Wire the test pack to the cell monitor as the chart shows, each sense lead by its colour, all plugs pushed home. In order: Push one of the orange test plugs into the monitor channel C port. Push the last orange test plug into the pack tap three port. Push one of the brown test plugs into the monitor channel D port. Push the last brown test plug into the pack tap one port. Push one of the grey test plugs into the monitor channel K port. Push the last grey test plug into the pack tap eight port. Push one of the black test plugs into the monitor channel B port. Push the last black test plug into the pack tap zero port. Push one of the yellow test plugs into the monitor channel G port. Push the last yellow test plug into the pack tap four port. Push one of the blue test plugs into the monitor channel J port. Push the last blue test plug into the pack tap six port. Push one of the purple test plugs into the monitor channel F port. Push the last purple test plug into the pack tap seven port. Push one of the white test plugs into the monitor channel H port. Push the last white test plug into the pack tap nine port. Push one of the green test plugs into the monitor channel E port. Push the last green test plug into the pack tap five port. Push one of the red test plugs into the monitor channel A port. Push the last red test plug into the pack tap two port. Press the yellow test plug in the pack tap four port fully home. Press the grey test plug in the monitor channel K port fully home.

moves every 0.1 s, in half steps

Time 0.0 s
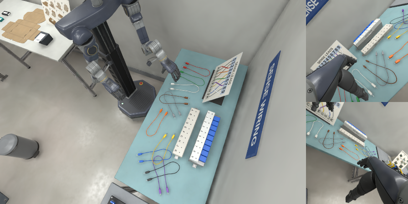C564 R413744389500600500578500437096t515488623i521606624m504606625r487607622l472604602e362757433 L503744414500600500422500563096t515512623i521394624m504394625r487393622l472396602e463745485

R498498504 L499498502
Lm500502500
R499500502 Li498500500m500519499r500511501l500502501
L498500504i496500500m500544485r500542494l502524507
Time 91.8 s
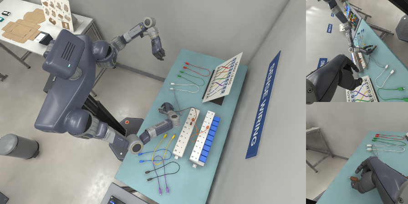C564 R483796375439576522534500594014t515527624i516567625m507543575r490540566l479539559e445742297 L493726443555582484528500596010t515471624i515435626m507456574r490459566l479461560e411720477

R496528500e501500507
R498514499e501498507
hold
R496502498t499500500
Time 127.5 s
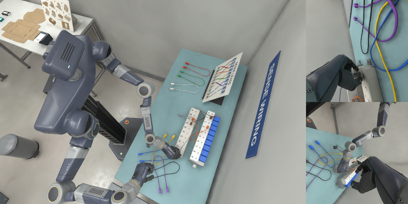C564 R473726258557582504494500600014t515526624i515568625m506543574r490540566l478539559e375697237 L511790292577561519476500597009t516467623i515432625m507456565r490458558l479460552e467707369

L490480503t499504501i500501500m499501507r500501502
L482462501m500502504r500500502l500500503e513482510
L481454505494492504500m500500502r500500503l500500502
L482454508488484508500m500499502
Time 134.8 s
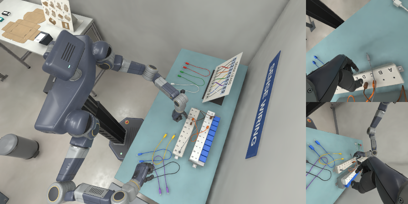C564 R473726258557582504494500600014t515526624i515568625m506543574r490540566l478539559e375697237 L523779349554581478582443492015t515474624i515432625m506456574r490460566l478461559e470728413

L503506514493466512500
L503504514492466514500
L503504514491468516500
L503504514492468514500
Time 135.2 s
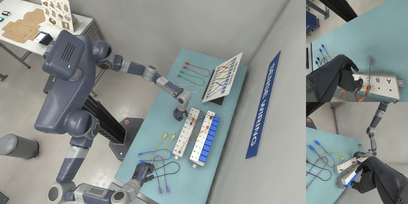C564 R473726258557582504494500600014t515526624i515568625m506543574r490540566l478539559e375697237 L524781352549586486587453517015t515474624i515432625m506456574r490460566l478461559e469729413

L504504512492466514500
L504504512493466517500
L504504512493468517500
L503506510493468517500
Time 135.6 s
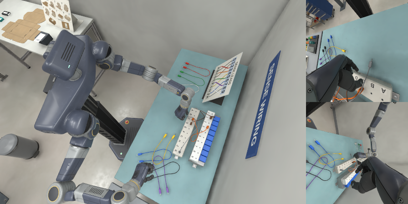C564 R473726258557582504494500600014t515526624i515568625m506543574r490540566l478539559e375697237 L525782355541591494584465541015t515474624i515432625m506456574r490460566l478461559e469729413

L502506512493468517500
L503504510493468517500
L503506510493468517500
L501506509492470519500
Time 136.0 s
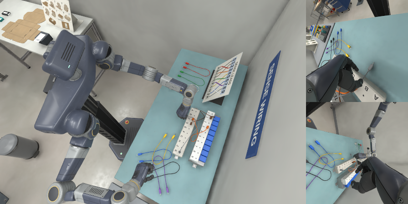C564 R473726258557582504494500600014t515526624i515568625m506543574r490540566l478539559e375697237 L526784356531595498577476560015t515474624i515432625m506456574r490460566l478461559e470728412

L501506509492470519500
L501506509492468519500
L501508509494468521500
L499508508494472521500
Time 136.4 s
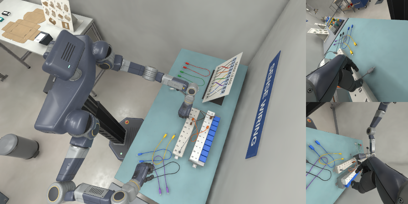C564 R473726258557582504494500600014t515526624i515568625m506543574r490540566l478539559e375697237 L526786358515599498561492579015t515474624i515432625m506456574r490460566l478461559e470728412

L498504506494478515500
L498502504495484511500
L498502504498490506500
hold
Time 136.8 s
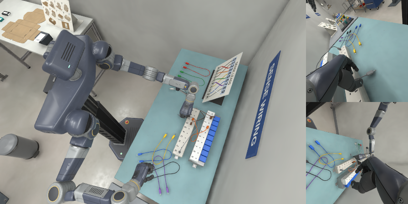C564 R473726258557582504494500600014t515526624i515568625m506543574r490540566l478539559e375697237 L526787358506600496550500586015t515474624i515432625m506456574r490460566l478461559e470728412

hold
hold
L488506508499500497500
L479514513498500495500
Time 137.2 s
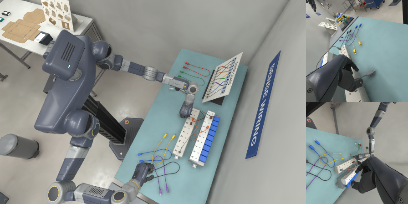C564 R473726258557582504494500600014t515526624i515568625m506543574r490540566l478539559e375697237 L525788359507600496550500587015t515474624i515432625m506456574r490460566l478461559e469729413

L477522514497498492500
L478528512495498491500
L483534510496498494500
L491536505
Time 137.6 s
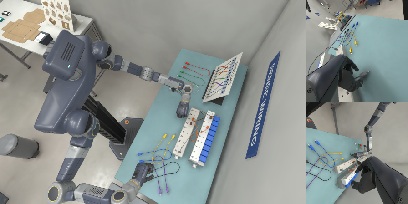C564 R473726259557582504494500600014t515526624i515568625m506543574r490540566l478539559e375697237 L521794361512599494549500587015t515474624i515432625m506456574r490460566l478461559e463736418

L497526503
L497514501
L499504502
hold
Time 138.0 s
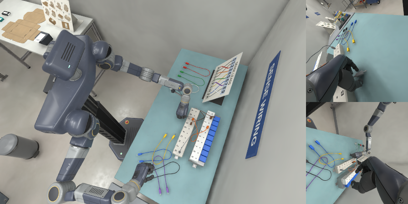C564 R474726258557582504494500600014t515526624i515568625m506543574r490540566l478539559e375697237 L521798361512599494549500587015t515474624i515432625m506456574r490460566l478461559e462737417

hold
Lt500497500i500504500
Li500505500
Lt500497500i500505500
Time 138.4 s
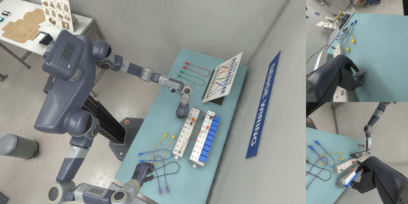C564 R473726258557582504494500600014t515526624i515568625m506543574r490540566l478539559e375697237 L521798361512599494549500587011t515472624i515435625m506456574r490460566l478461559e462737417

Lt500497500i501505500
Li501505500
Lt500497500i501505500
Li500505500
